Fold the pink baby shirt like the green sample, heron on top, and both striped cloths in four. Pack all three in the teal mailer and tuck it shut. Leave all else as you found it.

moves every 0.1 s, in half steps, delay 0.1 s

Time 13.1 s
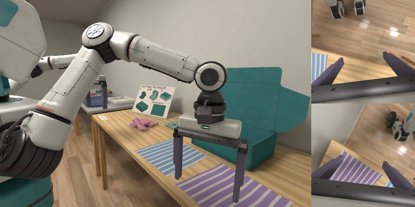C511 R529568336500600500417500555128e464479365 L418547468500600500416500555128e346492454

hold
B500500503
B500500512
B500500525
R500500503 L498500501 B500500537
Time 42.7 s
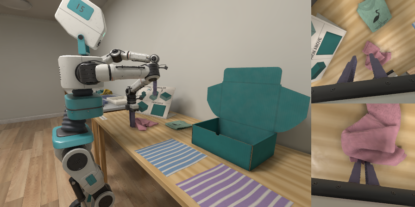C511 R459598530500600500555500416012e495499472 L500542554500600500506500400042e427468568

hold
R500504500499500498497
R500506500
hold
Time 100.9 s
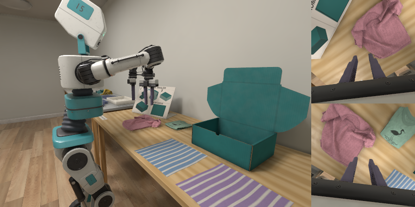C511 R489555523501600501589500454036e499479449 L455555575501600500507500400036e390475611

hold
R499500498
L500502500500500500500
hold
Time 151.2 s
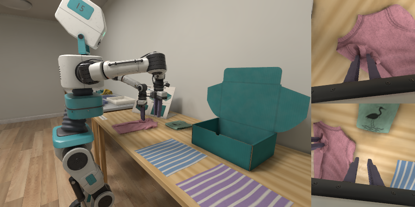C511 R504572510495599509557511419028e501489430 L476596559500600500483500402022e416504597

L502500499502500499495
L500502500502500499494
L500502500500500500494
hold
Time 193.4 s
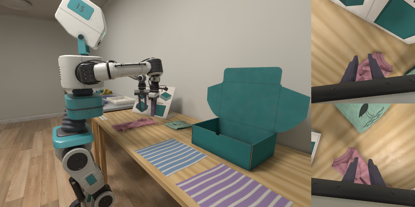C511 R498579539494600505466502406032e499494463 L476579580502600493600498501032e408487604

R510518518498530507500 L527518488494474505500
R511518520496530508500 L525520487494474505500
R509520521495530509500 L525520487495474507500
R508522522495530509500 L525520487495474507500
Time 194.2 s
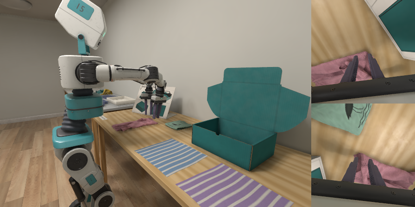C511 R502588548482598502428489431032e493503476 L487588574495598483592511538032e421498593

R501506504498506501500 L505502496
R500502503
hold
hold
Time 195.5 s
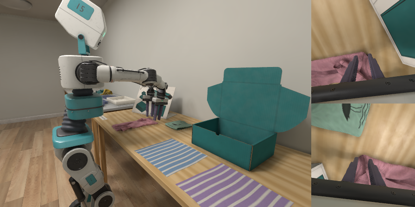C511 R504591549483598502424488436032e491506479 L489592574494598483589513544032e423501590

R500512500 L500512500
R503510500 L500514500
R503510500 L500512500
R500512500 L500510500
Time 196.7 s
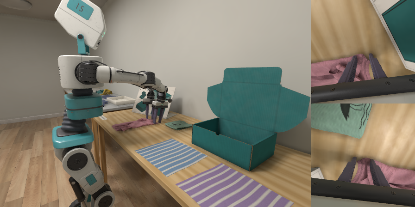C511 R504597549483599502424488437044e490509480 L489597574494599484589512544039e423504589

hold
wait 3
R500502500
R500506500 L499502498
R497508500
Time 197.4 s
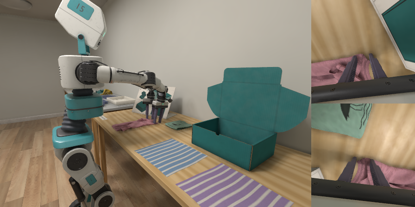C511 R504597549483599502424488437044e490509480 L489597574494599484589513544039e423504589

hold
L500504500
R497508500498500501494 L500504500500500500493
R496508498 L497504500
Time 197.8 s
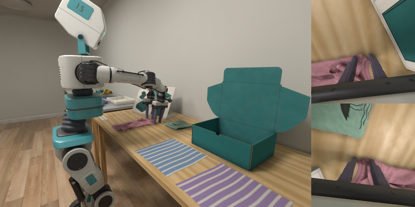C511 R504597549484599502423488437044e490509480 L489597574494599485589512544039e423504589

R495506497500500503489 L496502498498500501490
R493506495 L496502498
R492506494498500501490 L493502498498500501490
R489504493498500501490 L493502498500500500493
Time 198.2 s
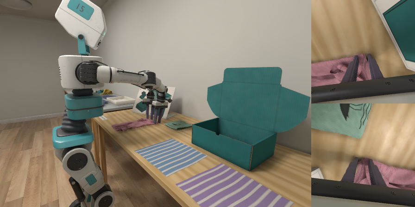C511 R504598549484599502423489437025e491509479 L488597573494599484589513544029e423504590

R491504492498500501496 L495502497500500500490
R492504494 L495502497
R492504494498500501493 L495502497500500500490
R492504494 L496502498500500500493
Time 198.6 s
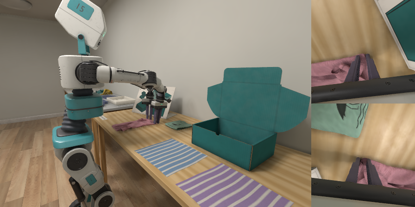C511 R502598548484599502423488437015e492508478 L487598573494599484589512544019e422503591

R493506495500500503495 L496502498501500502491
R495506494 L496504498
R495506494500500500496 L495504497500500500495
R493506495
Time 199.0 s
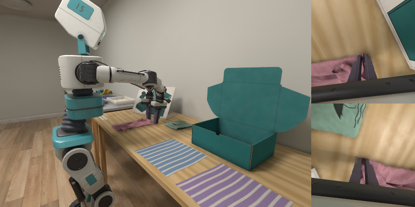C511 R501598547483599502423488437005e493508477 L486598572494599485589512545005e421502592

R495506497 L496504498
R495506494 L496504498
R495506494 L495504497
R497508497
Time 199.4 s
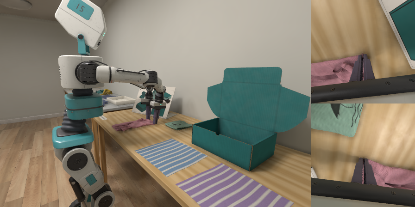C511 R500598546483599502423488437005e493508475 L485598572494599484589512544005e421502592

hold
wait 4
R497502497 L497498500
R496494495 L496490498
R492482494499500498500 L493478495
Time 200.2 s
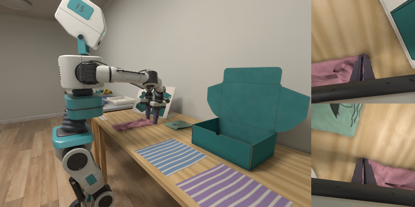C511 R499597546483599502423488437005e494507475 L485597571494599484589512544004e420501593

R489468493 L490466490500500497500
R488462492500500497495 L487462490
R487464490 L484464490500498497500
R484466490503500497500 L484464490502500496500
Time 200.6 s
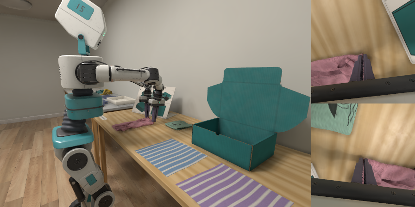C511 R497591544485599502423489437005e496502471 L482590570496599485589511545004e417494597

R482468491 L483466488
R480468488502498499500 L480468485502500499500
R480470485500498497500 L479470486503500497500
R477472485502498496500 L477470485502502496500
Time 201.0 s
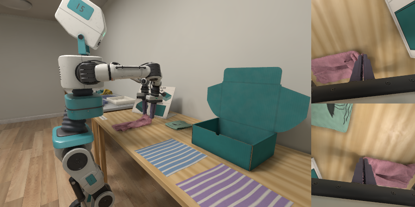C511 R493584542487599504423492436003e498496466 L478583567499599487589507545004e413488600

R477472485502498496500 L475470485502504496500
R477472485503496497500 L475472485
R476476483503496497500 L473474483502502499500
R475478485503498497500 L475476482502502496500
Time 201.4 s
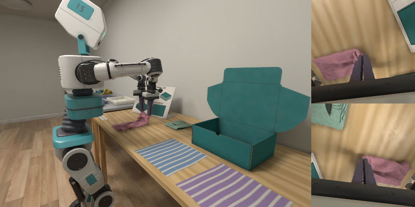C511 R488577538490599506425496434003e499491461 L473576564501599488590504543004e408482602

R475478485502498496500 L473478483503502495500
R475478485502498496500 L472480482502502496500
R472482482502498496500 L472480482503502497500
R472482482503498495500 L472480482503502497500
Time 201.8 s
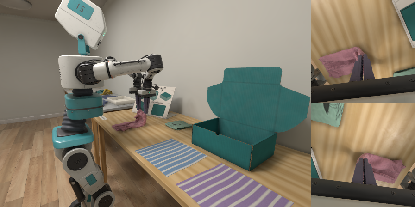C511 R482573535493599507425500433003e499486458 L466571560505599490591500542004e404476604

R472484482503498495500 L469482481502502496500
R472484482503498497500 L469484481503502495500
R472486482503498497500 L471486480503502495500
R477490485 L477490485
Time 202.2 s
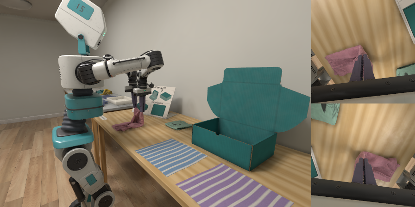C511 R476569531497599510427504432003e499483454 L460567556509599493591495541004e399472604

R485494491500500497500 L485494491502502499500
L493498495
hold
hold
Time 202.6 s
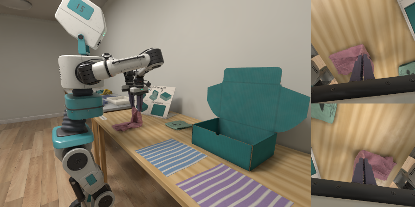C511 R473568529498599510427506432003e499482454 L457566554510599494592493539004e399471604

hold
hold
L501500502
R503500500 L504500502 B499500500
R504500502 L504500502 B498500500
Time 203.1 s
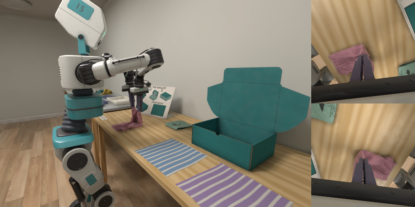C511 R473568529498599510427506432003e499482454 L457566554510599494592494540004e399471604

R505500503 L505500503 B496500500
R508500506 L507500505 B495500500
R511500507 L509500505 B494500500
R512500508 L512500508 B493500500
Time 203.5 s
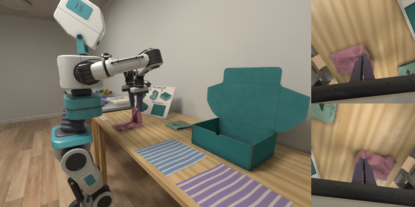C511 R473568529498599510427506432003e497482453 L457566554510599494592494539004e397471603

R513500510 L513500510 B492500500
R516500510502500499500 L513498510 B491500500
R516500510 L517498512e506498495 B489500500
R519500510 L520500512 B488500500
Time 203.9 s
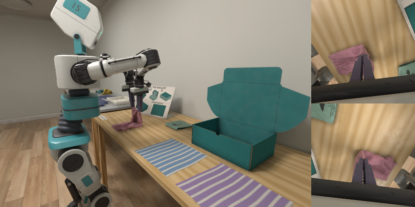C511 R473568529499599511427506432003e494483452 L457566554509599494592494540004e395472601

R519500513 L520500512 B488500500
R520500515 L521500514 B488500500
R523500515 L523500515 B487500500
R525500515 L523500515 B485500500
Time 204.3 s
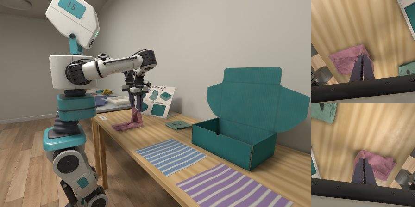C511 R473568529498599511427506432003e489484450 L457566554509599494592494539004e392473597

R525500515 L524500517 B485500500
R525500515 L525500515 B485500500
R527500517 L527500517 B484500500
R527500517 L527500517 B483500500
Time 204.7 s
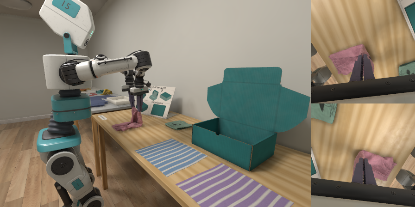C511 R473568529498599511427506432003e483485449 L457566554509599494592494539004e388475593

R525498518e496498514 L527500517 B483500500
R527500517 L527500517 B484500500
R528500518 L528500518 B484500500
R528500518 L528500518 B484500500
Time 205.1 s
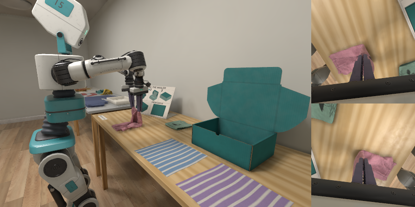C511 R473568529498599511427506432003e476486448 L457566554509599494592494539004e385477587

R527500517 L527500517 B483500500
R527500517 L527500517 B484500500
R527500517 L527500517 B484500500
R527500517 L527500517 B484500500
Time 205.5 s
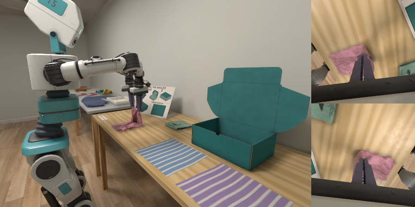C511 R473568529498599511427506432003e469488448 L457566554509599494592494540004e382479582

R524500517 L524500517 B485500500
R523500515 L523498515 B486500500
R523502515 L523500515 B486500500
R521500514 L521502514 B487500500
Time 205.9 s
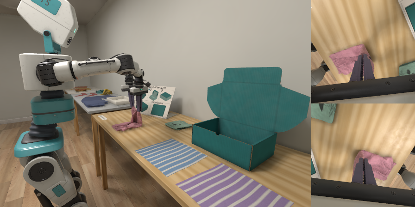C511 R472568529498599511427506432003e462489448 L457566553509599494592494539004e379482576

R521498514 L520500512 B488500500
R519500513 L520500512 B489500500
R517500512 L517500512 B489500500
R516500510 L514500511 B490500500
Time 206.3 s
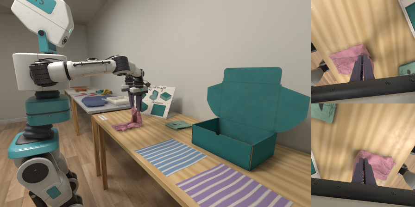C511 R472568529498599511427506432003e456491449 L456566553509599494592494539004e378483572

R513500510 L512500508 B492500500
R514500507 L514500507 B493500500
R512502505 L512500505 B494500500
R507500505 L508500504 B495500500
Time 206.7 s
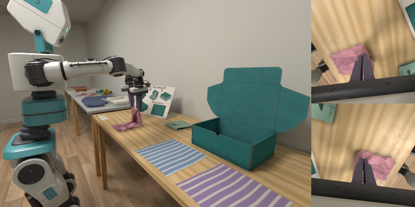C511 R472568528498599511427506432003e453492449 L456566553510599494592494539004e377485568

R507498505 L507500505 B496500500
R505500503 B497500500
L501500502
hold
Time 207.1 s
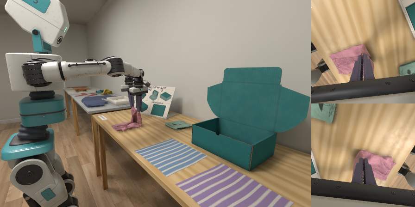C511 R472568528499599511427506432003e451492450 L456566553510599494592494539004e376485567

hold
R500500500
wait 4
R496502498 L497502497
R491506495502498499500 L492506494502500499500
R487510490503498495500 L484512490503502495500
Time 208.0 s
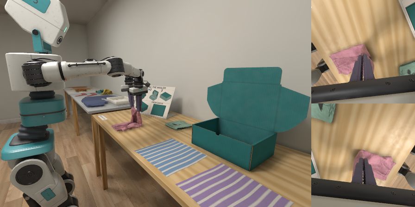C511 R471568528499599511427507432003e452492448 L456566553510599494592493539004e376485568

R480514485505498493500 L479518486505502493500
R475516485505498493500 L475520485505502493500
R473518483505498493500 L473520483505502493500
R475520485505498493500 L475520485505502493500
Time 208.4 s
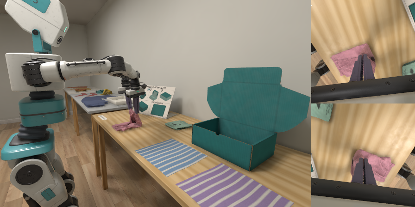C511 R467571525504599515428513431003e455490441 L451570550515599497592487538004e371483572

R476520486503498495500 L475520485505502493500
R477520485503498495500 L476520483505502493500
R476518483505498493500 L477520485505502493500
R477518485506500492500 L477522485504502492500
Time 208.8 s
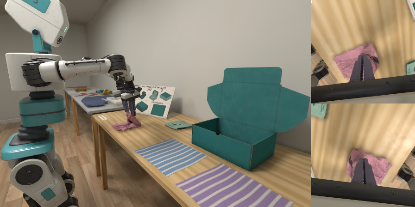C511 R461576522509598518430519431003e456490437 L445575546520598501591481536004e368481574

R477522485505500493500 L477524485505500493500
R477522485505498493500 L477522485503500495500
R477522485504498492500 L477522485505502493500
R479522486505500493500 L477522485505502493500e495508507
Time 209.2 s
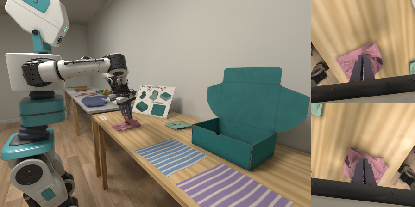C511 R457580519514597521432525431003e457490434 L441579543525597504590476535004e366480575

R479522486505500493500 L477524485505500493500e492518512
R479522486505500491500 L479524486506500492500e491530515
R480522485505500491500 L477524488506500492500e490536516
R479522486505498491500e502518496 L477524485506500492500e486552521
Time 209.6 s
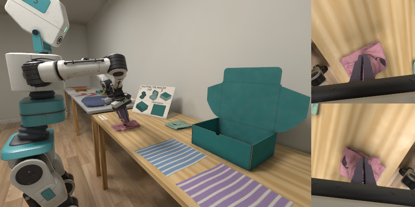C511 R451585516521594526434533432003e457491433 L435585540531595508589468533004e364486578

R477524485505498491500e505540491 L479524484505502491500e476590527
R479522486505498491500 L479524486507502489500
R481520487505498491500e506596467 L480524491508500491500e466602518
R488516489505500493500e502594467 L485516491505500493500e472588507
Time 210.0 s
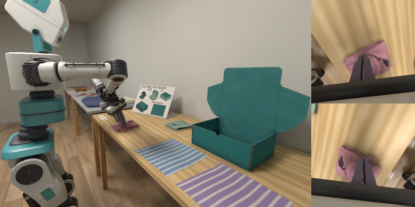C511 R446590513527592530438540433003e459504429 L430590537538592512586460530004e358506583

R494510492503502495500e498552481 L492510496505500496500e484550503
Re499516496
L499502498
R500502500
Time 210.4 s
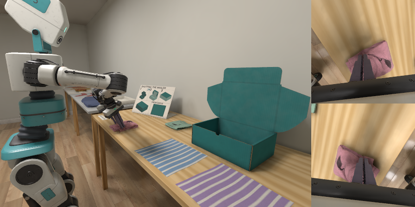C511 R445592512530590531439543434003e458511426 L428592536541590515585457529004e356512583

hold
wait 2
R499500498 L497502500
R497502497 L494502499499500498500
R495502494e501508492 L490504498
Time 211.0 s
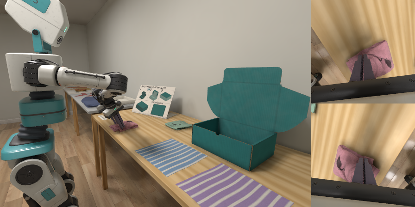C511 R445592511530590531439543434003e458511426 L428592536541590514585457529004e356512584

R492504494500498500500e500514490 L487504497e490512503
R493504495 L490504498e490518500
R496502495 L493502501e493512501
hold
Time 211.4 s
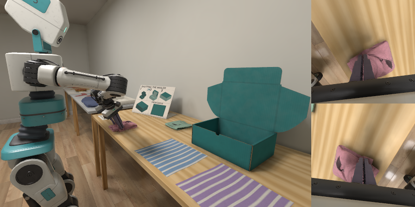C511 R443593510530590532439543434003e458513425 L426593535541590514585456529004e354515584

hold
R500500500 L500500500
hold
R500500500500500500510 L499502498500500500503
R501500502500500500504e499510496 L500500500
R503498500500500500510e498516491 L501498502500500500509e496512498
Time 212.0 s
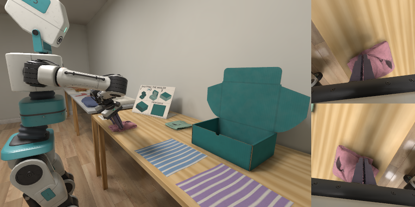C511 R443593510530590532439543434003e458514425 L426593535541590514585456529005e354515584

R504498502e496516493 L504498502e496518498
R504498505500502500508e498514494 L504498502501500502505e499514498
R503498503e496514495 L504496502e499516498
R501498502e498512494 Le496514498
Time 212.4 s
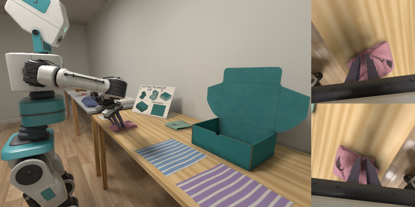C511 R444593510530590531438543434018e457517424 L426593536541590515585457529018e353519584

R501498502 L501500502
L501500502
hold
hold
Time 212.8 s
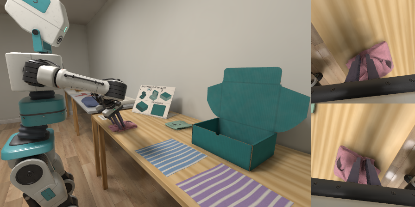C511 R444592511530590531438543434018e457518424 L427592536541590515585457529018e352520584

R495496497e499510493 L495496497
R488492492e498514488 L488492492e491514502
R480482482501498502500e499514483 L478482489e483520501
R475474476498496501500e498514481 L469474487500502503500e483516504
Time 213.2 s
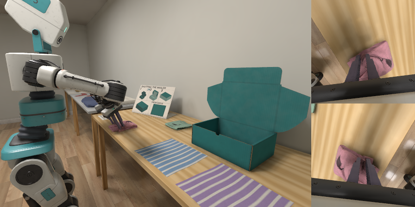C511 R442590509529590532439543434017e457521421 L424590535541590514585457529018e351522584

R474468475489490506500e500506490 L466466487497510513500e488504504
R476466473480484511500e504488499 L466464489496516521500
R488468479479480509500 L475468495498520523500
R497474484482478507500 L484474503500522518500
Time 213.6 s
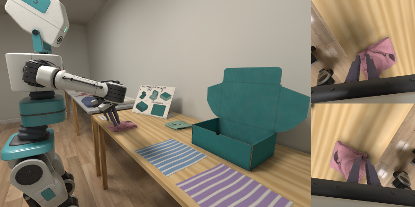C511 R437583503521595524444532423017e457519420 L417583533530595509593468520018e350519585

R501476489485478507500 L491476508500522516500
R504478489487478506500 L492478509500522516500
R507480489487478506500 L494480508500522516500
R508480491487476506500 L495480509500524516500
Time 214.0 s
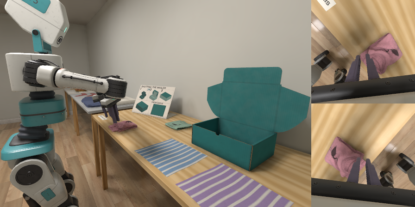C511 R438578501513598517458520412017e459514420 L415578534520598505598480503018e350515586

R509482492487476506500 L496482511499524514500
R512482493488474504505 L499482511499524511504
R515484493489474506500 L501484514499526511500
R519484495491474505500 L505484516499528511500
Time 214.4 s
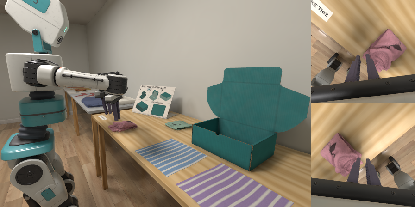C511 R440574499505599509475510404023e459510421 L414574537511599501598490484018e351511586

R522486498491472505500 L508486519500528510500
R526488500493470504500 L512488521500530510500
R530490502494470502500 L517490524501530507500
R535492505494468502500 L520492528499532506500
